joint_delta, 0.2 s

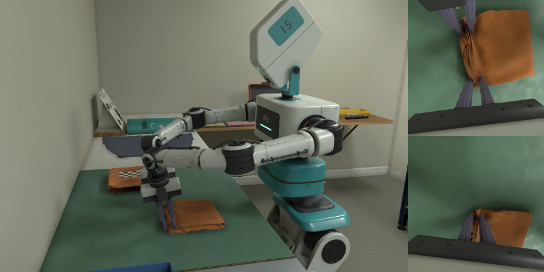R joints 83 13 -94 61 -83 86 -39, 519 -63 818, -17 6 -98, -98 5 18, 18. L joints 85 14 -96 60 98 -87 -47, 522 82 818, -19 -4 -98, -98 6 18, 19. Torso joints 327. Base. Camera 654 1150 1416, -22 -94 -25, -97 23 1

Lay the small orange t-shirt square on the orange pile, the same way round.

R494484502463515520476495 L493483504460515478477494 B500500500
